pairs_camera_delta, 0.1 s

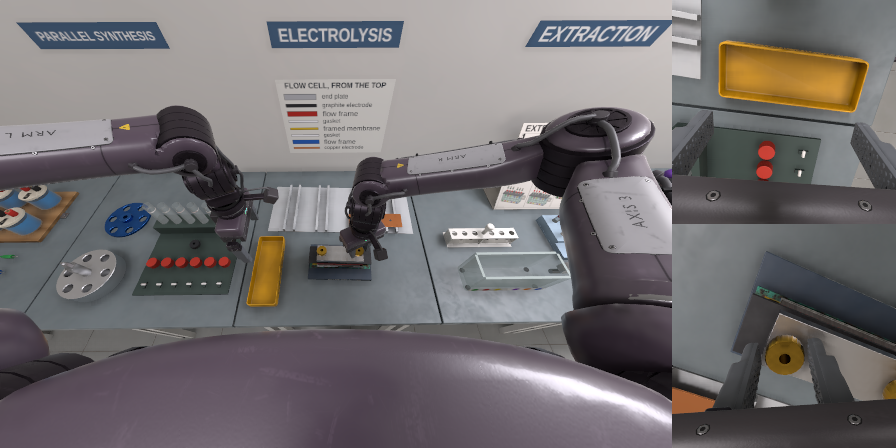R 68 78 662, 0 54 84, -90 37 -24, 37. L -214 31 559, 0 54 84, 6 84 -54, 110. Base. Head 0 57. Camera 1545, 0 -54 -84

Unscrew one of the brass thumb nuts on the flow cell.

R: position x=+0 y=+0 z=+1 rotation rx=+0.4 ry=+14.6 rz=+22.7 | L: position x=+0 y=+0 z=+0 | base forward=+0 left=+0 turn_left=+0.0 | head pan=+0.1 tilt=-0.1
